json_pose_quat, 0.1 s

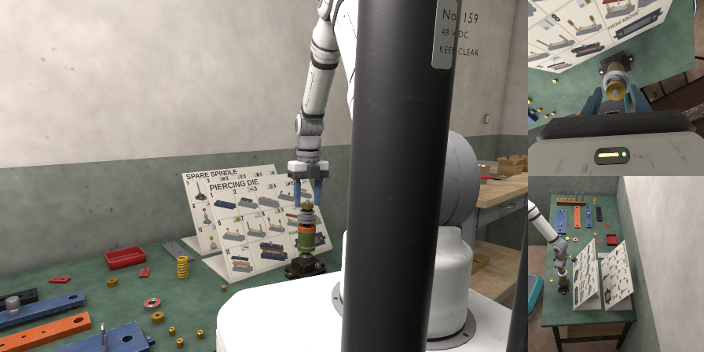R 583 -152 221, -1 0 -100, -6 -100 0, 51. Base. Camera -225 290 462, 92 -35 -18, -35 -94 0
{"arm": {"position": [0.583, -0.152, 0.221], "rotation": [0.000, 0.999, -0.032, -0.004], "gripper": 0.051}, "base": [0.000, 0.000, 0.000]}

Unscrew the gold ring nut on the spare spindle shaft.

{"arm": {"position": [0.583, -0.153, 0.218], "gripper": 0.011}}
